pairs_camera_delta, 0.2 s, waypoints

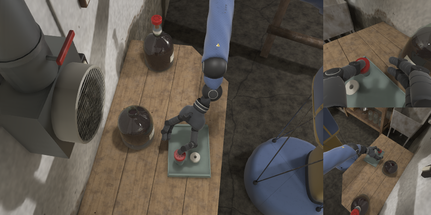R 51 144 1240, -53 78 34, -64 -63 44, 61, tips 0 -43 176, 15 41 178, -15 40 178. Base. Camera 2057, -4 -51 -86

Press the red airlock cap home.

position x=+0 y=+1 z=+1 rotation rx=+4.8 ry=-1.4 rz=+0.0 grip=-2 thumb thumb_x=+0 thumb_y=+1 thumb_z=+1 index index_x=+0 index_y=+0 index_z=+0 middle middle_x=+0 middle_y=+0 middle_z=+0 | base forward=+0 left=+0 turn_left=+0.0
